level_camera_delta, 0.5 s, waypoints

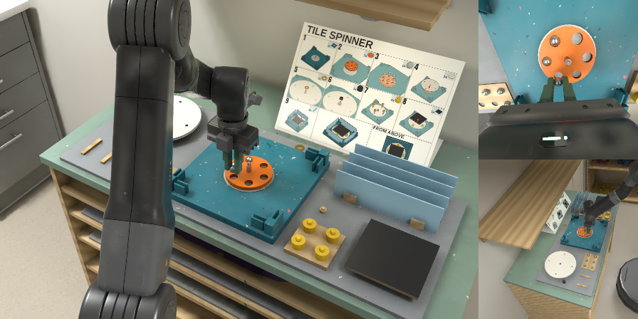R -25 809 926, -1 100 0, 85 1 -53, 17. Base. Camera 888, -1 65 76, 100 1 0

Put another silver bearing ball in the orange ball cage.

R501521500500500499483 B500500500
